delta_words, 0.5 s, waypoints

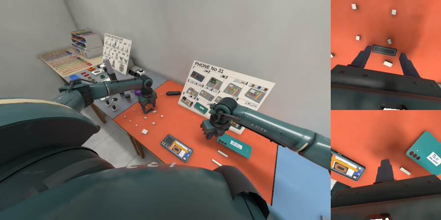R 216 495 280, 0 100 0, 98 0 19, 0. L -107 538 515, 0 100 0, 71 0 71, 72. Base. Head 28 47. Camera 559, 0 73 68, 100 0 0

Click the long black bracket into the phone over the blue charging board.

R right 125 up 7 near 5 ccw 35 L right 0 tipaway 0 B500500500
